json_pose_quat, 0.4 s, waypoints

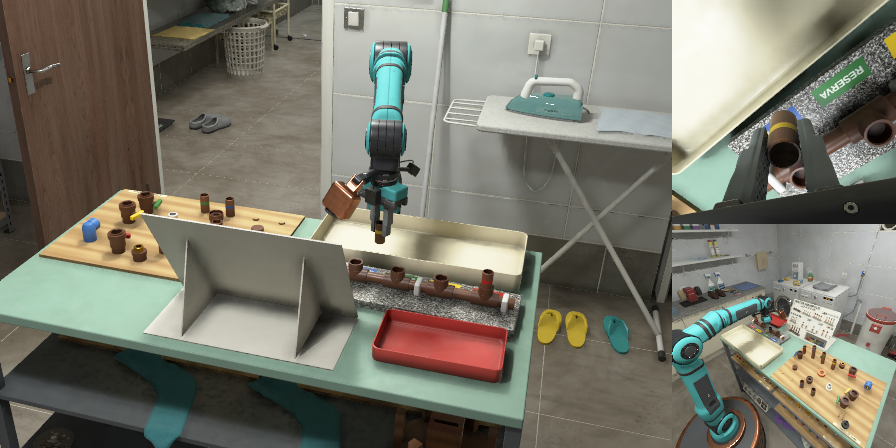R 493 391 987, 0 -1 -100, -5 100 -1, 24. Base. Camera 1664 1472 1811, -61 -65 -46, -73 68 2
{"arm": {"position": [0.493, 0.391, 0.987], "rotation": [0.001, -0.026, 1.000, -0.004], "gripper": 0.024}, "base": [0.000, 0.000, 0.000]}

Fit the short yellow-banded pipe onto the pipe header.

{"arm": {"position": [0.488, 0.541, 0.998], "rotation": [0.000, -0.026, 1.000, -0.001], "gripper": 0.000}}
